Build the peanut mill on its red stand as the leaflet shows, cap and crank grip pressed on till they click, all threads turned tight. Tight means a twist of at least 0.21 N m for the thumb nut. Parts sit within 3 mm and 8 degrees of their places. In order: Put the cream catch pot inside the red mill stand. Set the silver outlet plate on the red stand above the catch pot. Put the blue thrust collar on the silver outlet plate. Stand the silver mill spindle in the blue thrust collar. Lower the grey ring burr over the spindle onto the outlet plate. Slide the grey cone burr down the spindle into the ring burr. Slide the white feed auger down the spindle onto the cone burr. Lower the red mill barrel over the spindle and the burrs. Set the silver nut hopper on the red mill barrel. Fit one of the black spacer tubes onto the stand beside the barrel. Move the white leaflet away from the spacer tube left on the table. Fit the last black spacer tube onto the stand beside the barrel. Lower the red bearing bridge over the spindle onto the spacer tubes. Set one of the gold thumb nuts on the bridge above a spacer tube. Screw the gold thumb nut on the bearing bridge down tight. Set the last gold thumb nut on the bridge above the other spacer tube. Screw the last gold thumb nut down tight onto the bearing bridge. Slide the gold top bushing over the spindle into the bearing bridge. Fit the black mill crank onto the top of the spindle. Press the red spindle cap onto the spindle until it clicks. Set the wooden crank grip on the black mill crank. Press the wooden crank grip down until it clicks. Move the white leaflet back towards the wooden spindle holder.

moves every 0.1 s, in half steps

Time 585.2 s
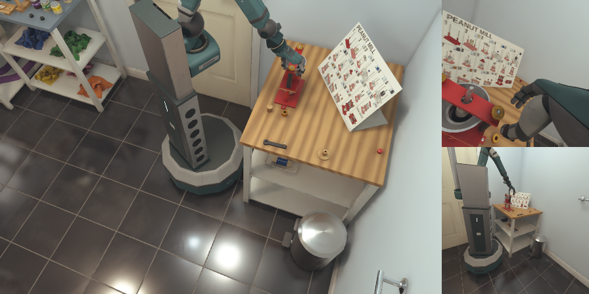C559 R563778509504600509586501449046t515517624i524577625m506578625e481659539

R490580439487496505500
R490592449489496505500
R491600461492496504500
R494606474493498503500
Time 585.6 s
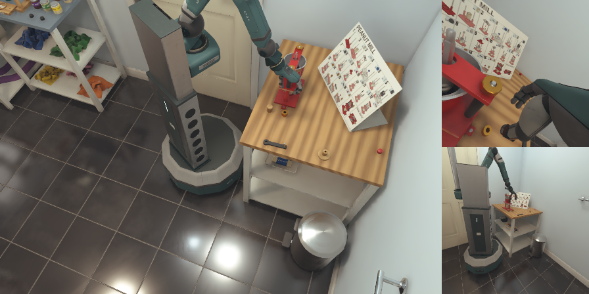C559 R561796499500600502587501451046t515517624i524577625m506578625e495667529

R497606483
R496604492
R497596498
R498578499
